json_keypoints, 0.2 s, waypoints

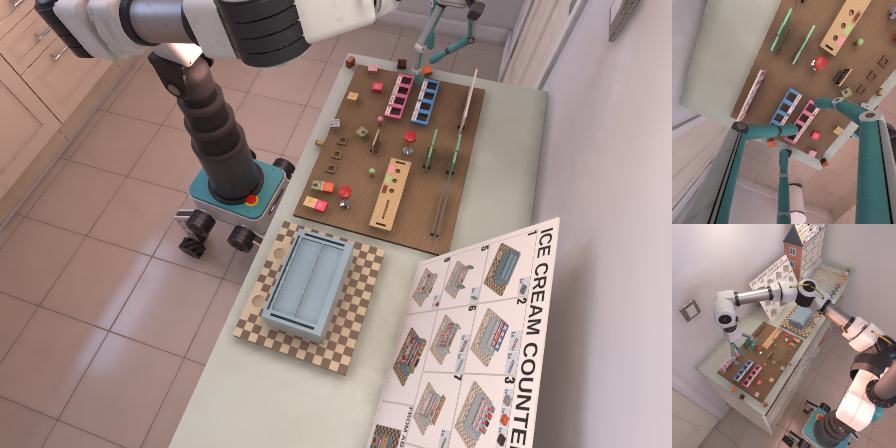R 597 88 1018, 0 0 -100, -100 -8 0, 77, tips 0 17 189, 51 29 200, -51 29 200. Base. Camera 695 -618 1615, -22 43 -88, 92 39 -4
{"arm": {"points": [597.4, 87.5, 1138.1, 645.0, 91.7, 1017.9, 548.7, 83.8, 1018.3], "thumb": [0.0, 17.3, 188.7], "index": [50.9, 28.8, 199.7], "middle": [-50.9, 28.8, 199.7]}, "base": [0.0, 0.0, 0.000]}

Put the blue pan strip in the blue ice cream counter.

{"arm": {"points": [602.7, 101.4, 1095.8, 650.2, 105.7, 975.6, 554.1, 97.8, 976.1], "thumb": [0.0, 17.5, 188.6], "index": [50.8, 28.7, 199.6], "middle": [-50.8, 28.7, 199.6]}, "base": [0.1, 0.2, 0.000]}
